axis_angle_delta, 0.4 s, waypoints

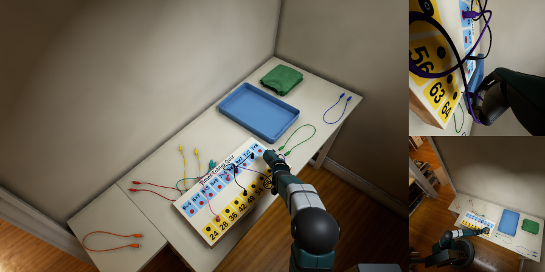R 18 -614 96, -53 -54 -66, 65 -75 9, 1, tips 18 35 106, 19 57 109, 7 45 62. Base. Camera 248 27 1098, 8 -61 -79, -100 -2 -8

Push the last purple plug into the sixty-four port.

position: -0.7 0.2 -1.2; rotation: -0.05 0.91 0.41 5.1; gripper: 0.0; thumb: 0.1 1.0 -0.5; index: 0.2 -0.9 -0.5; middle: 0.0 0.0 0.0
base: 0.0 0.0 0.0
